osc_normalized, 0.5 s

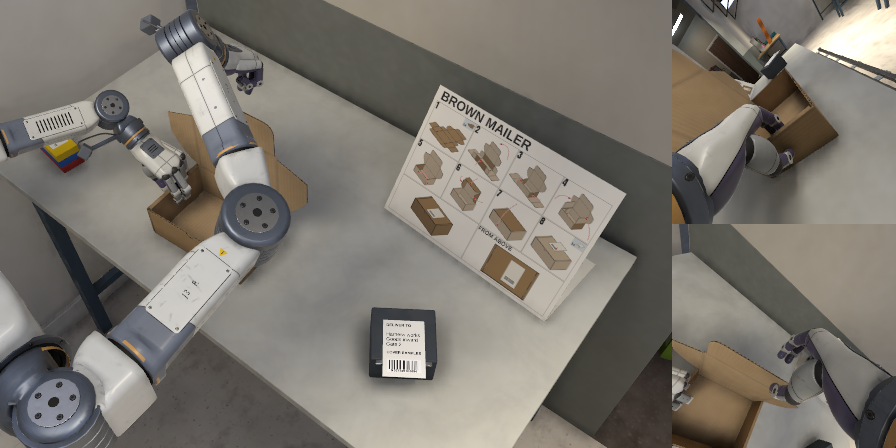R 657 85 344, 0 1 -100, 100 8 0, 40, tips 15 19 125, 24 74 125, 7 74 125, -10 40 66, -21 39 59. L 561 214 52, 6 -28 -96, -2 96 -28, 11, tips 15 -35 123, 23 -60 123, 6 -62 122, -10 -43 55, -22 -42 51. Base. Camera -1 -675 1219, 48 38 -79, 63 -78 0

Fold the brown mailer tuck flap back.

[0.012, -0.003, -0.005, -0.006, -0.005, 0.003, 0.28, 0.000, 0.031, 0.000, 0.001, -0.035, -0.002, 0.000, -0.032, 0.000, 0.000, 0.000, 0.000, 0.000, 0.000, 0.000, 0.000, 0.000, 0.000, 0.000, 0.000, 0.000, 0.77, 0.000, 0.000, 0.000, 0.000, 0.000, 0.000, 0.000, 0.000, 0.000, 0.000, 0.000, 0.000, 0.000, 0.000, 0.000, 0.000, 0.000, 0.000]
